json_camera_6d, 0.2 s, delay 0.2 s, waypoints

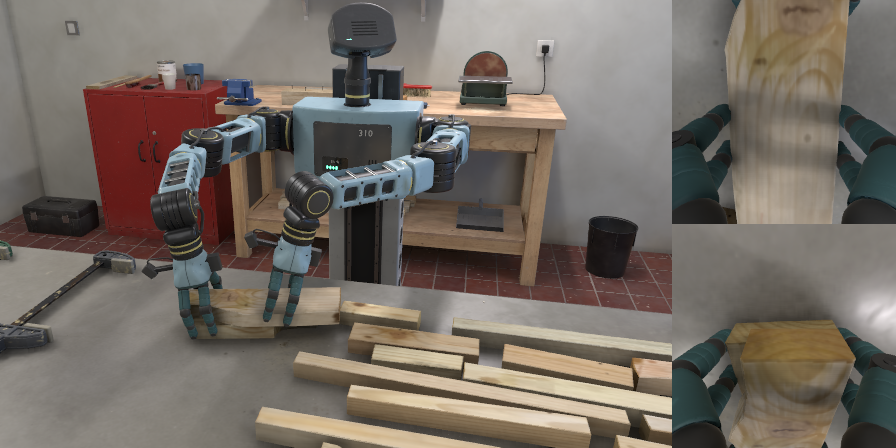R -245 175 1125, 18 91 38, -1 -38 92, 81, tips 18 -49 131, 19 48 132, -19 49 132, -19 -49 132. L -106 147 1108, -26 90 35, -3 -37 93, 85, tips 19 50 131, 19 -51 131, -19 -51 131, -19 51 131. Camera 614, -1 -92 -38
{"right": {"position": [-0.245, 0.175, 1.125], "rotation": [-0.983, 0.172, 0.058, -0.012, -0.383, 0.923], "gripper": 0.081, "thumb": [0.018, -0.049, 0.131], "index": [0.019, 0.048, 0.132], "middle": [-0.019, 0.049, 0.132], "ring": [-0.019, -0.049, 0.132]}, "left": {"position": [-0.106, 0.147, 1.108], "rotation": [-0.964, -0.237, -0.120, -0.025, -0.367, 0.930], "gripper": 0.085, "thumb": [0.019, 0.050, 0.131], "index": [0.019, -0.051, 0.131], "middle": [-0.019, -0.051, 0.131], "ring": [-0.019, 0.051, 0.131]}}

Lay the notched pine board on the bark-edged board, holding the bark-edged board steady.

{"right": {"position": [-0.246, 0.180, 1.127], "rotation": [-0.984, 0.169, 0.063, -0.006, -0.381, 0.925], "gripper": 0.066, "thumb": [0.019, -0.029, 0.131], "index": [0.019, 0.015, 0.129], "middle": [-0.019, 0.015, 0.129], "ring": [-0.019, -0.016, 0.129]}, "left": {"position": [-0.108, 0.147, 1.108], "rotation": [-0.963, -0.240, -0.122, -0.026, -0.367, 0.930], "gripper": 0.070, "thumb": [0.019, 0.025, 0.130], "index": [0.019, -0.014, 0.128], "middle": [-0.019, -0.014, 0.128], "ring": [-0.019, 0.015, 0.129]}}
